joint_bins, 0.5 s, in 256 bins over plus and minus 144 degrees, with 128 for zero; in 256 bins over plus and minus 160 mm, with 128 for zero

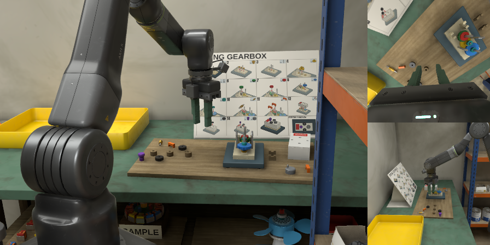R joints -19 42 76 0 61 28, 598 118 112, 0 0 -100, -14 -99 0, 36. Torso joints 440. Base. Camera -322 -582 467, 73 61 -30, 63 -77 -4

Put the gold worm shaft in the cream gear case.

121 131 126 128 126 153 134 128 128 128 128
